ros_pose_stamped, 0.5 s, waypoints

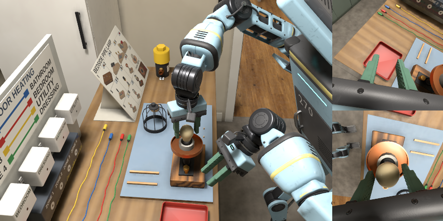R 526 -19 225, 0 0 -100, 99 15 0, 56. L 506 178 240, 70 7 -71, 9 -100 0, 35. Base. Camera 680 699 927, -10 -76 -64, -99 16 -4
right_pose: {position: {x: 0.5264, y: -0.0192, z: 0.2249}, orientation: {x: 0.653, y: 0.757, z: 0.002, w: 0.002}}
right_gripper: {position: 0.0555}
left_pose: {position: {x: 0.5062, y: 0.1777, z: 0.2399}, orientation: {x: -0.923, y: -0.042, z: -0.382, w: 0.019}}
left_gripper: {position: 0.0350}
base: {forward: 0.0000, left: 0.0000, turn_left: 0.000}

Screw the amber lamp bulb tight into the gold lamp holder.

right_pose: {position: {x: 0.5272, y: -0.0208, z: 0.2236}, orientation: {x: 0.165, y: 0.986, z: 0.002, w: 0.001}}
left_pose: {position: {x: 0.5063, y: 0.1774, z: 0.2393}, orientation: {x: -0.923, y: -0.042, z: -0.381, w: 0.020}}
